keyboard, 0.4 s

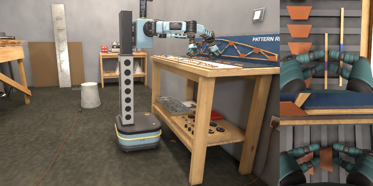R 694 138 1587, 41 91 9, 23 0 -97, 27, tips 19 -22 109, 19 22 109, -19 22 110, -19 -22 110. L 541 135 1762, 8 94 -33, -97 0 -24, 7, tips 19 12 109, 19 -12 109, -19 -12 109, -19 12 109. Base. Camera 998, 0 28 96, 100 0 0

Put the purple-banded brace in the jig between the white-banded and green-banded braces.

R> d1 f1 x11 thumb 0 5 0 index 0 -5 0 middle 0 -5 0 ring 0 5 0 L> d1 f1 x7 thumb 0 -5 0 index 0 5 0 middle 0 5 0 ring 0 -5 0
